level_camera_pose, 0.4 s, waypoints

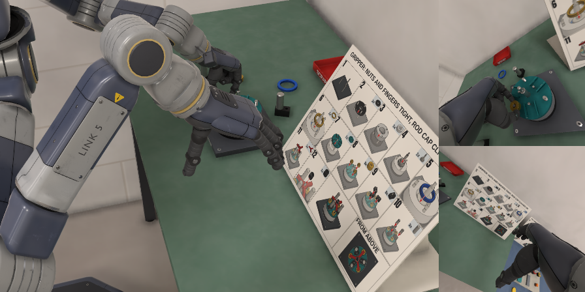R 4 538 619, 0 100 0, 96 0 28, 96, tips 15 -12 123, 21 106 124, 4 106 125, -13 107 122, -28 104 102. L -3 783 1135, 0 100 0, -85 0 -52, 9, tips 15 -30 124, 15 -64 125, 6 -43 67, -10 -40 59, -21 -39 54. Base. Camera 865, -1 64 77, 100 2 0
R501634405500600500596500528096t500500500i500500500m500500500r500500500l500500500 L499696534500600500415500448009t500500500i500500500m500500500r500500500l500500500 B500500500

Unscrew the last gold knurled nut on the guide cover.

L499696534500600500438500421000t502483494i502517495m500500497r500499497l500499498
